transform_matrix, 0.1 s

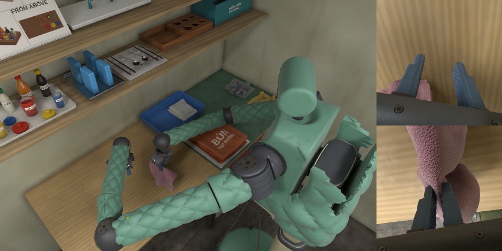R 608 205 173, 1 9 -100, -8 -99 -9, 10. L 738 340 182, 0 -1 -100, 89 -45 1, 39. Base. Camera -99 831 1440, 45 -55 -71, -77 -64 0
right matrix: 0.997 -0.080 0.009 0.608 -0.081 -0.993 0.086 0.205 0.002 -0.086 -0.996 0.173; gripper: 0.010
left matrix: 0.455 0.891 0.003 0.738 0.891 -0.455 -0.008 0.340 -0.005 0.006 -1.000 0.182; gripper: 0.039
base: 0.000 0.000 0.000

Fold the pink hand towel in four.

right matrix: 0.997 -0.080 0.008 0.607 -0.081 -0.993 0.085 0.206 0.001 -0.085 -0.996 0.170; gripper: 0.006
left matrix: 0.455 0.891 0.003 0.738 0.891 -0.455 -0.007 0.340 -0.005 0.006 -1.000 0.182
